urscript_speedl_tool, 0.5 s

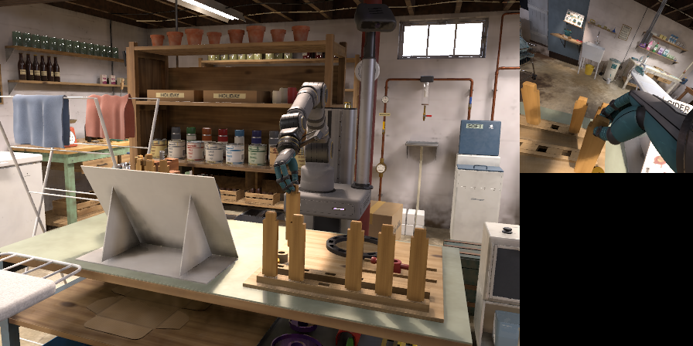R 86 229 1122, 27 90 -34, -65 -9 -76, 8, tips 13 28 105, 20 48 105, 5 47 105. Base. Camera 461, 0 17 99, 100 -1 0

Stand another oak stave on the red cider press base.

speedl(in_tool([-0.248, -0.029, -0.143, -0.07, 0.02, 0.97]), a=5)
rq_move(255)
set_thumb([0.000, 0.000, 0.000])
set_index([0.000, 0.000, 0.000])
set_middle([0.000, 0.000, 0.000])
set_base([0.000, 0.000, 0.000])
